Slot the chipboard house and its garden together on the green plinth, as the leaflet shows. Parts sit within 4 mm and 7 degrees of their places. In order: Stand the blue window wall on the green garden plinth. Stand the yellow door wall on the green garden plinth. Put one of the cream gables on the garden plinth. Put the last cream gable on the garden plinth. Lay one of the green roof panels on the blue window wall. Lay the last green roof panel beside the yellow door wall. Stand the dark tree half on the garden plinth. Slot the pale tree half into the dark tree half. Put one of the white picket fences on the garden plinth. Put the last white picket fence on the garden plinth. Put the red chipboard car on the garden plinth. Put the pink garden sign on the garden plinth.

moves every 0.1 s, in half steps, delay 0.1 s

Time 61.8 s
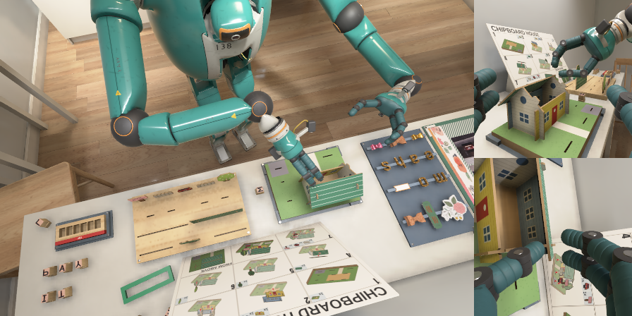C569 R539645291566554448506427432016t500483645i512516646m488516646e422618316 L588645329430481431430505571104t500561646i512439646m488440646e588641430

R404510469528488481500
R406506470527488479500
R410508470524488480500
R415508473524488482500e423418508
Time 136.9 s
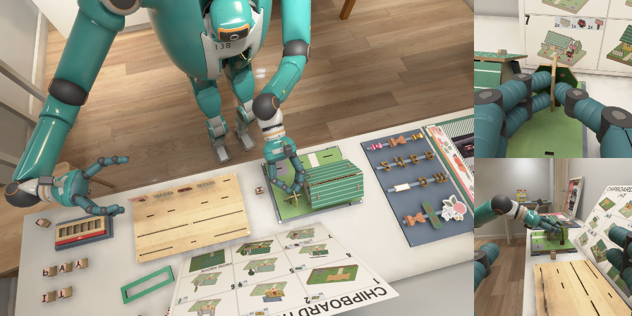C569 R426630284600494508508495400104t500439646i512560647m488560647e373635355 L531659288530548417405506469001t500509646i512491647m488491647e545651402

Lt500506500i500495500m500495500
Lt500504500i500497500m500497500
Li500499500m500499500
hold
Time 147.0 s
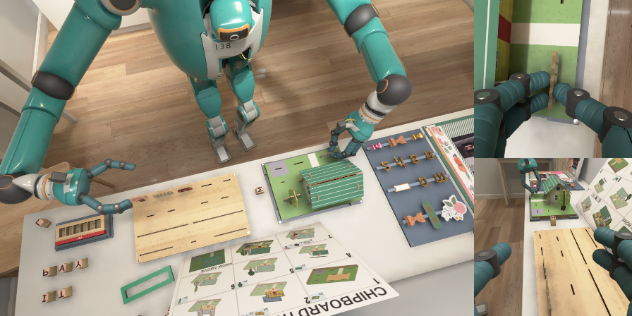C569 R428636285596527508511492401076t500451646i512544647m488545647e367628355 L570670320468591472474520594003t500510645i512489646m488489646e590630411

R510520502494500534500t500507500i500488500m500488500 L506468503t500504500i500498500
R508520503494500536500t500508500i500488500m500488500 L511452506
R510522504494498536500t500509500i500487500m500488500 L518442511
R510522502494498534500t500511500i500487500m500487500 L533432520t500501500
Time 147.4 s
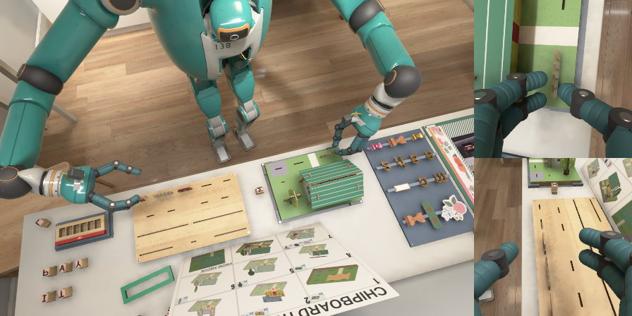C569 R430642285584554507515490402052t500460646i512529647m488529647e363620354 L572660321469591472474521594010t500514645i512487647m488487647e593625411

R510522502494500534500t500512500i500487500m500487500 L550434529t500501500
R510522504492498535500t500513499i500494499m500494499 L565448537
R510524504492498535500t500513499i500495499m500494499 L574462543
R512524502494500534500t500504499m500498499 L572472543
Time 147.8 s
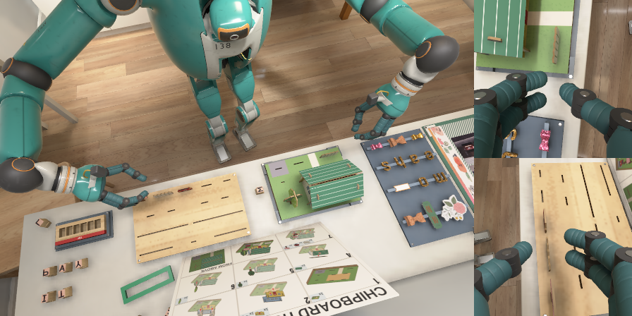C569 R431648286567574504518489402026t500475645i512518647m488519646e361613351 L586648329468591472474521594011t500515645i512487647m488487647e600619417

R512526502494500534500t500503499i500494499m500494499 L565476537
R512528502494498534500t500503500i500499500m500498500 L546482528
R510530502494498534500 L528488517
R506538501496498526500t500503501m500501501 L513496506
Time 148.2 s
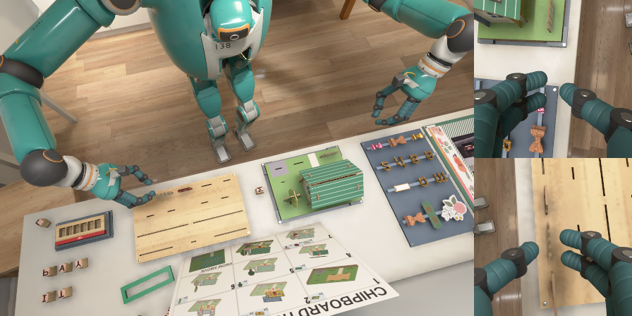C569 R433654286548587501521489403019t500479645i512515646m488515646e362609348 L596644335468590471474521594011t500515645i512487647m488487647e603616422

R504546503497500516500t500500501i500500501
R504546503499500508500t500506498i500495499m500495499
R500538500t500503500i500501500m500501500
R500530500t500502500i500501500m500501500
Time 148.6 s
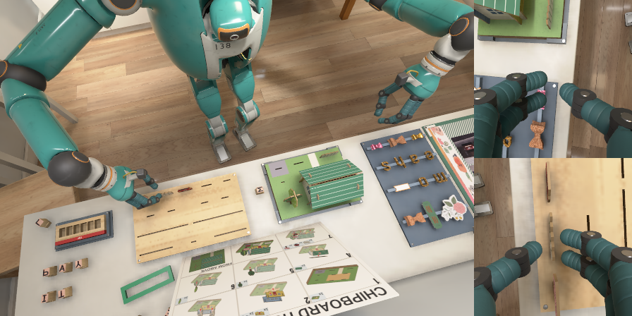C569 R434664286538592499523490403013t500483645i512513646m488514646e365610345 L597644336468590472474520594011t500515645i512487647m488487647e604616422

R500524502
R500514500
hold
hold
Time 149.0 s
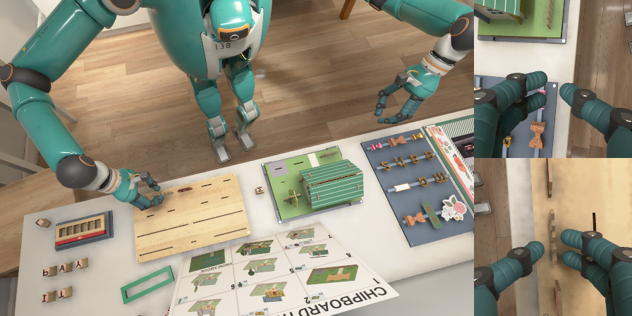C569 R434667286539592499523490403016t500483645i512515646m488516646e365612346 L597644336468591472474521594011t500515645i512487647m488487647e604616422

hold
R500506500t500505500i500495500m500495500
R502512498
Rt500505500i500495500m500495500
Rt500505500i500495500m500495500
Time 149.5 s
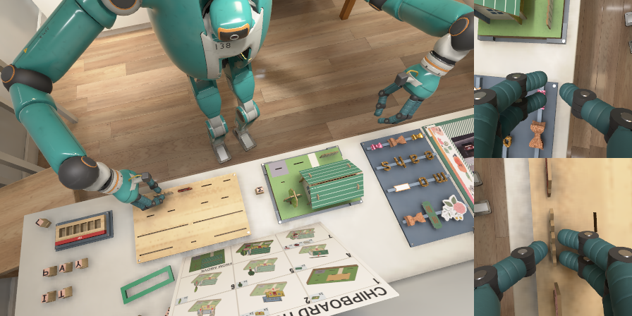C569 R434669286539592499523490403008t500487645i512512647m488512647e365613346 L597644336468591472474520594011t500515645i512487647m488487647e604616422

Rt500505500i500495500m500495500
Rt500505500i500495500m500495500
Rt500501500i500498500m500497500
R500498500t500506497i500495498m500496498
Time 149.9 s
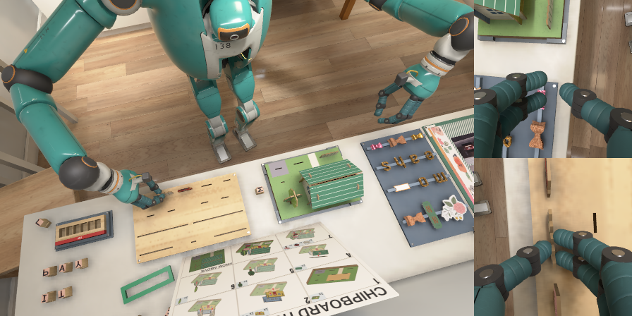C569 R434669286539592499523490403000t500491646i512508647m488508647e365613346 L597644336468591472474521594011t500515645i512487647m488487647e604616422

R500488500t500512493i500490495m500491495
R500474500t500517490i500487493m500488493
R502454500t500516492
R508442501m500488495
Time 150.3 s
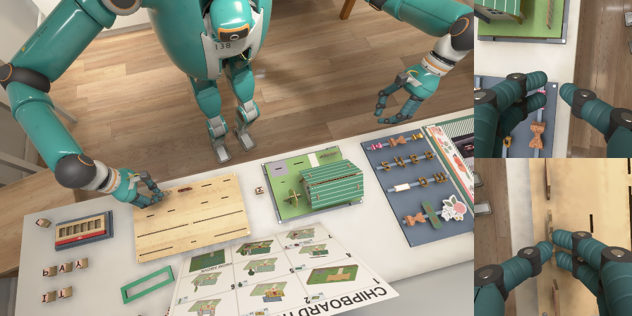C569 R434663286539592499523490403000t500492644i512507646m488507646e365610345 L597644336468591472474520594011t500515645i512487647m488487647e604616422

R537444508
R568456516
R590474521
R599492525
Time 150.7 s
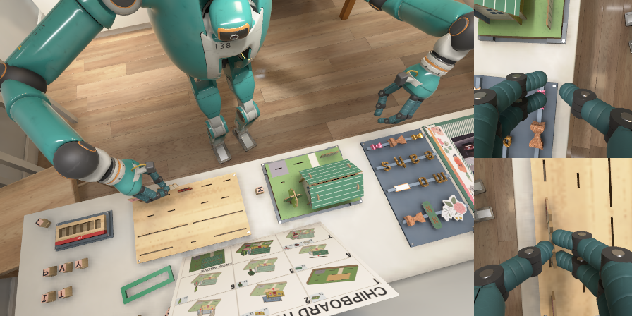C569 R447653289538592499523490403000t500492645i512507646m488507646e369609339 L597644336468591472474520594011t500515645i512487647m488487647e604616422

R603502525
R603502525
R603502525
R603502525
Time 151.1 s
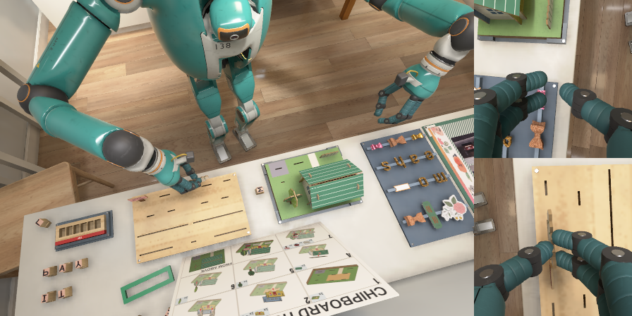C569 R470654295538592499523490403000t500492645i512507646m488507646e383616330 L597644336468591472474520594011t500515645i512487647m488487647e604616422

R603502525
R603500525
R603502525
R604502524
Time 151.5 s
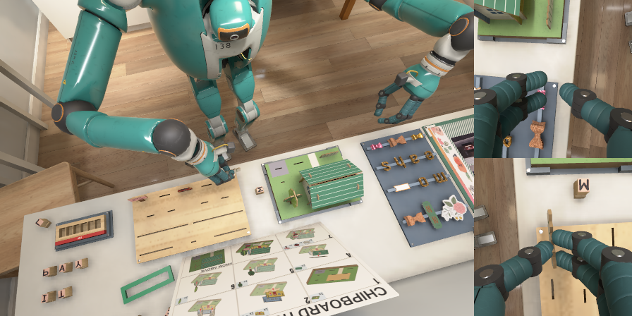C569 R493654300538592499523490403000t500492645i512507646m488507646e402621323 L597644336468591472474520594011t500515645i512487647m488487647e604616422

R601502525
R601502525
R601502525
R603500525
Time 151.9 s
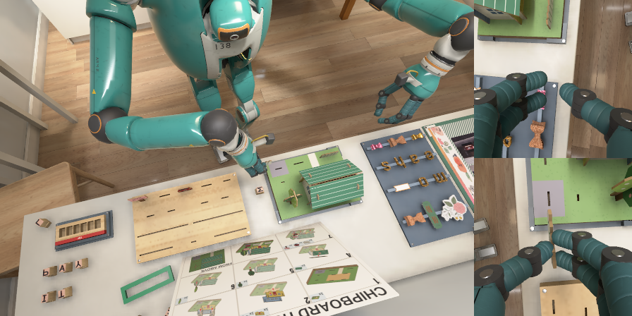C569 R513655305538592499523490403000t500492645i512507646m488507646e417623320 L597644336468591472474520594011t500515645i512487647m488487647e604616422

R603500525
R598506523
R578522519
R557536514500500498500
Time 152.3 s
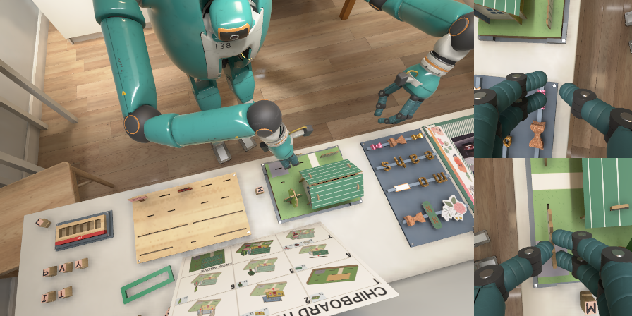C569 R536657311538592499523490403000t500492645i512507646m488507646e442623321 L597644336468591472474520594011t500515645i512487647m488487647e604616422

R529538507
R510530504
R500518500
hold
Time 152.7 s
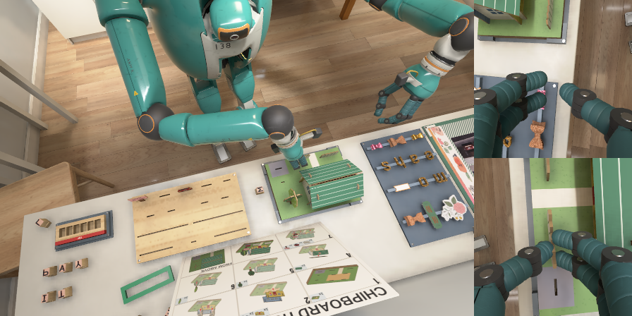C569 R540663312539592499523490403000t500492645i512507646m488507646e445626323 L597644336468591472474520594011t500515645i512487647m488487647e604616422

hold
R500502500
R500506500500502500500
R500508500498504500500
R502510500498506500500
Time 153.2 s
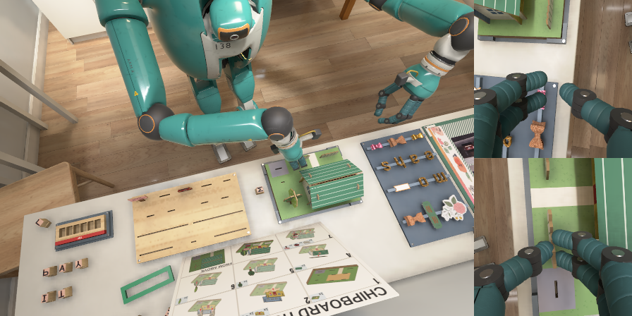C569 R540664312539592498521489403000t500492645i512507646m488507646e445627324 L597644336468591472474520594011t500515645i512487647m488487647e604616422

R502510500
R502510500
R500512498498500500500
R500512500494500499500
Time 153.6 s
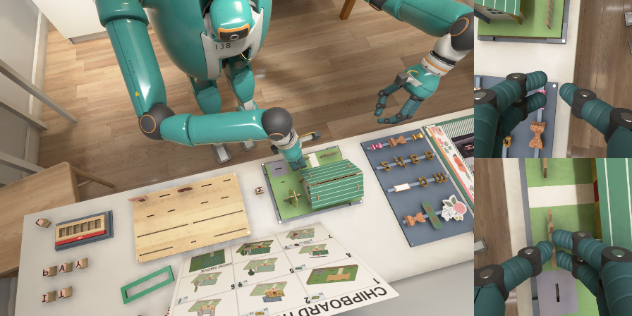C569 R541667312539592497519488403000t500492645i512507646m488507646e445628324 L597644336468591472474520594011t500515645i512487647m488487647e604616422

R500512502490500496500
R499510504490500496500
R500508502490500498500
R500504500
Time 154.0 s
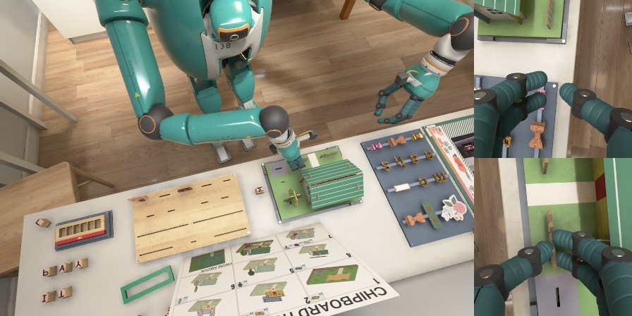C569 R541669312541591491519482404000t500492645i512507646m488507646e443629325 L597644336468591472474520594011t500515645i512487647m488487647e604616422

R500502500498500500500
R500502500
hold
Rt500511495i500490496m500491496
Rt500504499i500497499m500497499
R500500500t500499500i500501500m500501500
Rt500498500i500502500m500502500e497494495
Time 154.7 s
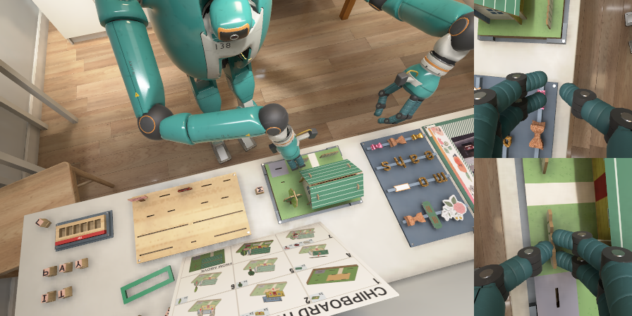C569 R541669312541591489519480404000t500492645i512508647m488508646e443630325 L597644336468591472474520594011t500515645i512487647m488487647e604616422

Rt500497500i500503500m500503500
Rt500496500i500504500m500504500
R500496498
R496482499t500497500m500503500
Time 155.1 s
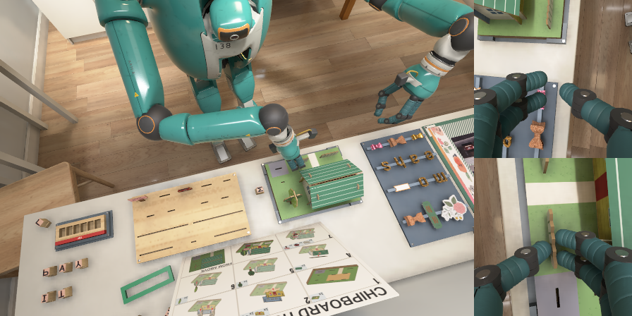C569 R541669312541591489519480404005t500489645i512511647m488511647e443629325 L597644336468591472474520594011t500515645i512487647m488487647e604616422

R492466499i500502500
R490446500t500498500
R482436499
R451452488502500498500
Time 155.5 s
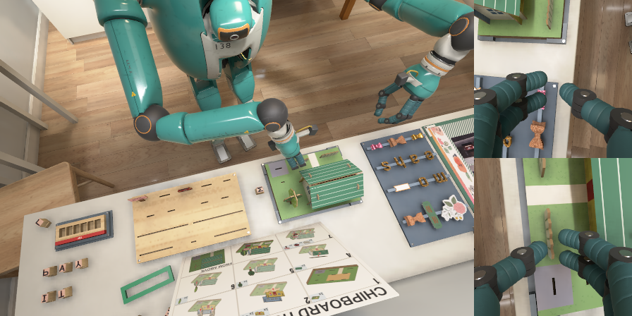C569 R539662312541591489519480404010t500486645i512513647m488513647e442626323 L597644336468590472474521594011t500515645i512487647m488487647e604616422

R417476478505500497500
R399496475505498497500
R399504475505498497500
R399506475505498497500
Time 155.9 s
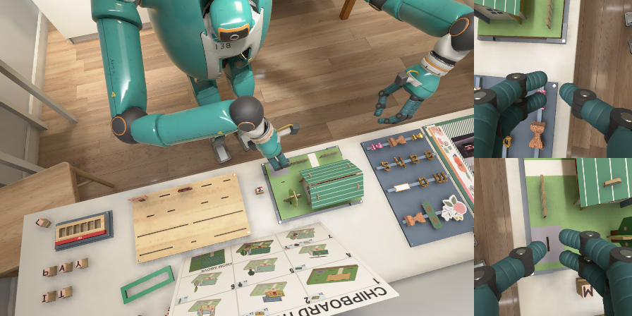C569 R521655308543590492519482404012t500485645i512514647m488513647e421626321 L597644336468590472474521594011t500515645i512487647m488487647e604616422

R399506475505498497500
R399508475505498497500e397486519
R399508475505498497500
R397508473505500497500
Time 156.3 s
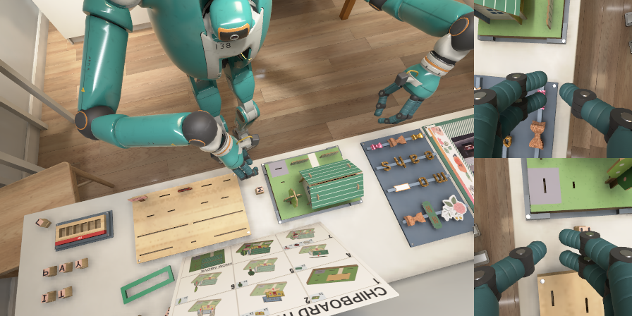C569 R498657302546589495520485403012t500485645i512514647m488513647e399623325 L597644336468590472474521594011t500515645i512487647m488487647e604616422

R397508473505500497500
R399506475505498497500
R399506475505498497500
R399508473505498497500
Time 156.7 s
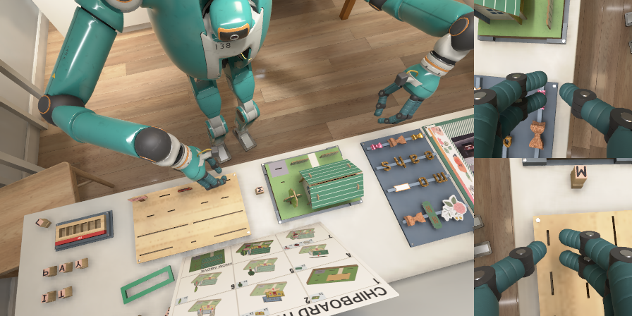C569 R478658297548588498520487403012t500485645i512514647m488513647e384620331 L597644336468590472474521594011t500515645i512487647m488487647e604616422

R403510474503498496500
R417514478503500496500
R432522484
R461532491502500500500
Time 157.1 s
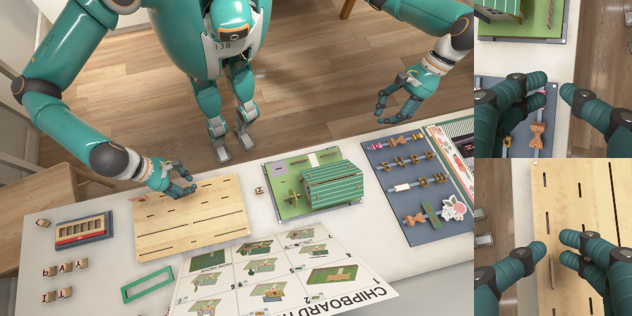C569 R456661291551586501521489403012t500485645i512514647m488513647e369614341 L597644336468590472474521594011t500515645i512487647m488487647e604616422

R488536496
R500534500
R500526500
R502514500
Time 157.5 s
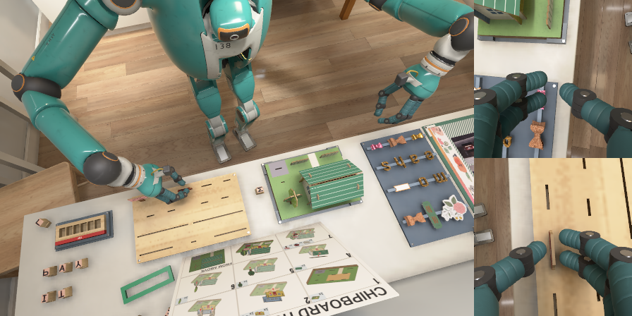C569 R453667290551586502521490403012t500485645i512514647m488513647e370617343 L597644336468591472474520594011t500515645i512487647m488487647e604616422

R502504500
hold
R500500500
Rt500503500i500496500m500496500
R500502500t500504500i500495500m500495500
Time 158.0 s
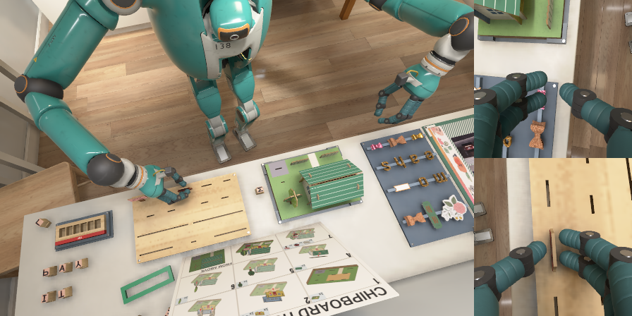C569 R453669291551586502521490403012t500485645i512514647m488513647e370618343 L597644336468591472474521594011t500515645i512487647m488487647e604616422

R500504500t500504500i500495500m500495500
R500504500t500504500i500495500m500495500
Rt500504500i500495500m500495500
Rt500504500i500495500
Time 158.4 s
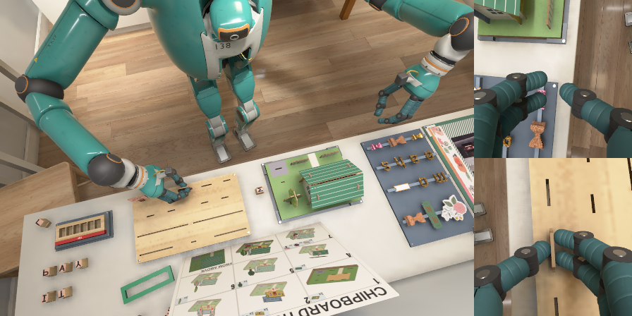C569 R453670291551586502521490403002t500490645i512508647m488508647e370618343 L597644336468591472474520594011t500515645i512487647m488487647e604616422

Rt500505498i500496498m500496498
Rt500511494i500492495m500491495
R500498500t500516491i500488493m500488493
R500486500
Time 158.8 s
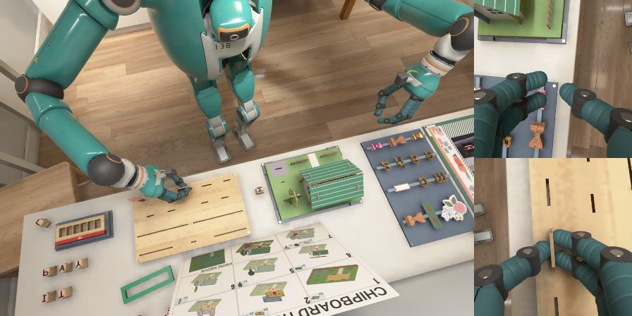C569 R453670291551586502521490403000t500492645i512507646m488506646e370618343 L597644336468591472474520594011t500515645i512487647m488487647e604616422

R500472500t500515492i500488494m500487494
R506458501
R518448503
R547454510
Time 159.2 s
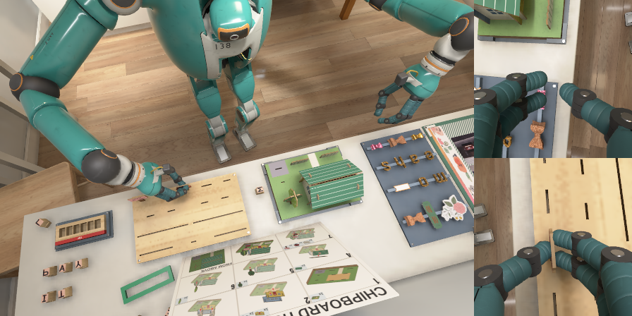C569 R454661291551586502521490403000t500492645i512506646m488506646e370614341 L597644336468591472474521594011t500515645i512487647m488487647e604616422

R578466519
R596484522
R602494523
R602500523
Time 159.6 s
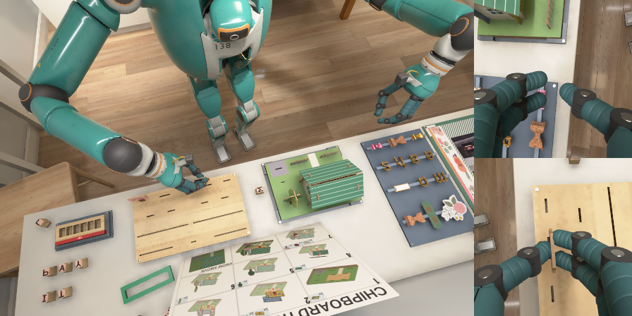C569 R471656295551586502521490403000t500492645i512506646m488506646e377616335 L597644336468591472474520594011t500515645i512487647m488487647e604616422

R602500523
R604500524
R601500525
R601500525
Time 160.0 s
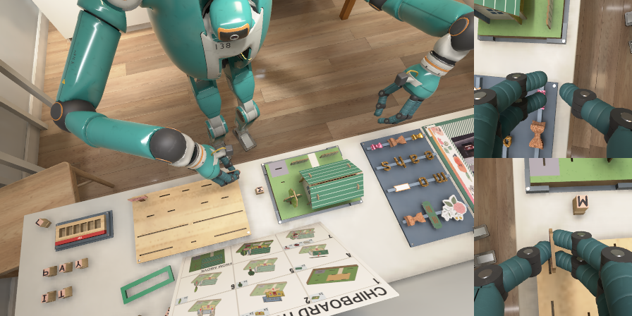C569 R494656300550586502521490403000t500492645i512506646m488506646e394622327 L597644336468591472474520594011t500515645i512487647m488487647e604616422

R602500523
R602500523
R598504523
R578520519
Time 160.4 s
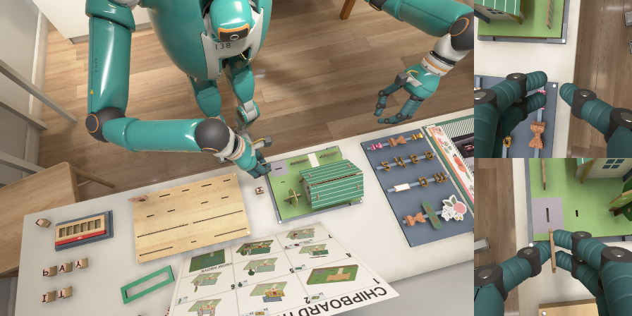C569 R519657306550586502521490403000t500492645i512506646m488506646e419626322 L597644336468591472474520594011t500515645i512487647m488487647e604616422

R555536513
R529538507500500498500
R510530502
R500518500
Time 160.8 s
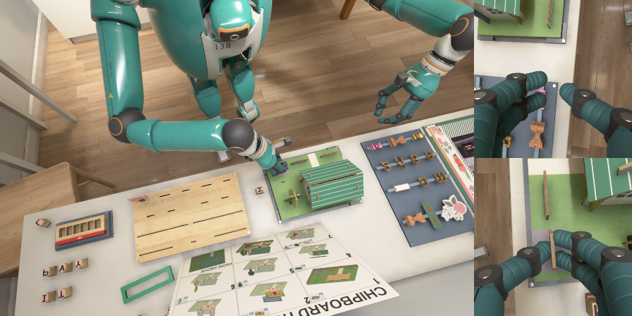C569 R527664308551586502521490403000t500492645i512506646m488506646e425630323 L597644336468591472474520594011t500515645i512487647m488487647e604616422

hold
hold
hold
R500502500
R500506498502502502500
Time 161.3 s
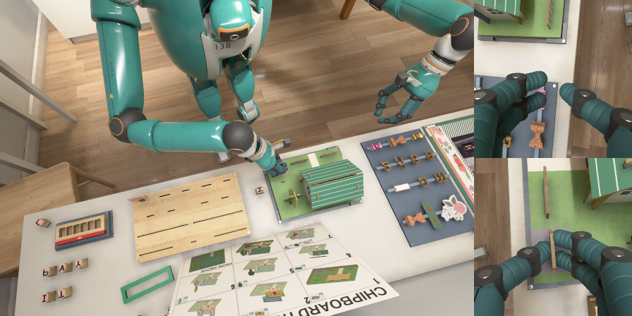C569 R527665308551586502521490403000t500492645i512506646m488506646e425630324 L597644336468591472474521594011t500515645i512487647m488487647e604616422

R502510498503502505500
R502508500
R500510500
R500510500
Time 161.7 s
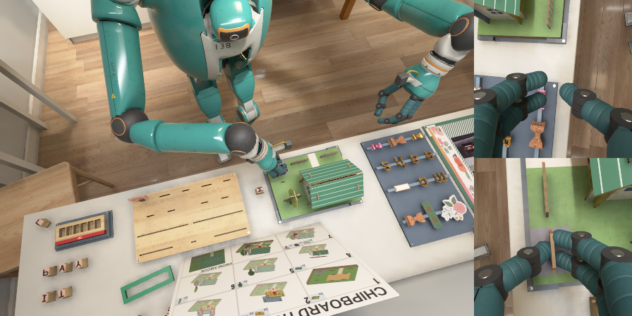C569 R527667308549587503520492402000t500492645i512506646m488506646e426630324 L597644336468591472474520594011t500515645i512487647m488487647e604616422

R500510500
R500510500
R500510500
R500508500
